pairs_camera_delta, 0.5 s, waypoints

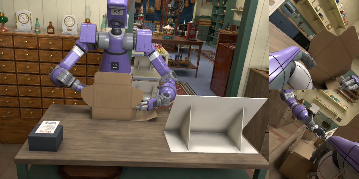R -238 80 1418, 25 91 33, 97 -24 -8, 24, tips 15 30 123, 24 69 125, 7 70 125, -10 41 62. L -2 79 1428, -100 2 -1, -2 -26 97, 69, tips 20 -6 125, 24 -89 126, 8 -91 126, -10 -41 64. Base. Camera 630, 7 -94 -33

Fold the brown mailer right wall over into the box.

R: position x=+4 y=+19 z=+6 rotation rx=+0.0 ry=-4.5 rz=+12.6 grip=-18 thumb thumb_x=+1 thumb_y=+4 thumb_z=+0 index index_x=+0 index_y=-5 index_z=-1 middle middle_x=+0 middle_y=-4 middle_z=-1 ring ring_x=+0 ring_y=+0 ring_z=+0 | L: position x=-1 y=+3 z=+2 rotation rx=+0.4 ry=+0.1 rz=-0.2 grip=+1 thumb thumb_x=-4 thumb_y=+1 thumb_z=+0 index index_x=+0 index_y=+0 index_z=+0 middle middle_x=-2 middle_y=+1 middle_z=+0 ring ring_x=+0 ring_y=+0 ring_z=+0 | base forward=+0 left=+0 turn_left=+0.0
